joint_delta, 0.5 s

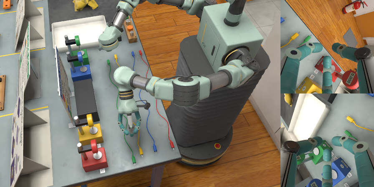R joints 114 9 -132 74 -124 121 100, 583 -240 210, 1 -70 -72, -1 72 -70, 21, tips 0 -19 146, 16 9 147, -16 9 147. L joints 112 23 -125 86 -140 127 95, 570 315 210, 5 69 -72, 5 72 70, 22, tips 0 19 147, 16 -9 147, -17 -10 147. Torso joints 356. Base. Camera 649 810 1216, -13 -55 -82, -97 24 0

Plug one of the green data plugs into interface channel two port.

R492503508499487506500502t500500500i501501500m499501500 L497499497498503494505500t500500500i500500501m500500501 T486
